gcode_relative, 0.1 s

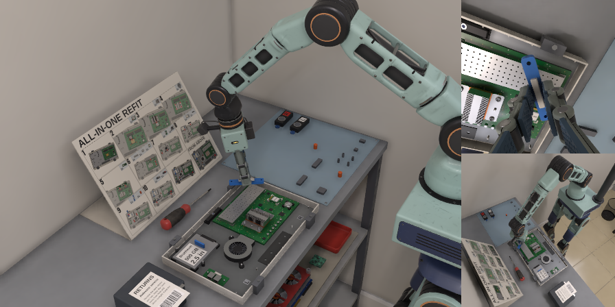R 547 57 85, -14 -11 -98, 60 -80 1, 15. Base. Camera -136 1072 1077, 47 -65 -60, -83 -56 -3

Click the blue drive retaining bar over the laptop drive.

G91 G1 X-0.5 Y23.8 Z0.2 A-0.2 B0.0 C-3.3 S6.8
